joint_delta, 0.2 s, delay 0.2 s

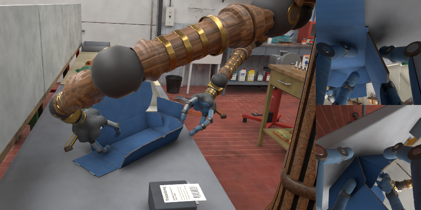R joints 64 76 -141 132 19 -11 31, 397 -23 70, 15 81 -56, 20 53 82, 85, tips 0 -53 179, 53 0 179, 0 52 179, -51 -1 178. L joints 63 75 -116 86 -49 53 33, 638 248 44, -3 -74 -67, 82 36 -44, 64, tips 0 42 178, 42 0 179, 0 -42 179, -41 0 179. Torso joints 381. Base. Camera -51 1076 558, 46 -83 -33, -86 -50 6

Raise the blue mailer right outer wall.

R502463523471511549511501t500500500i500500499m500500500r499504501 L523478499514489476469499t500500500i533509505m500500500r503498499 T499 B500500500
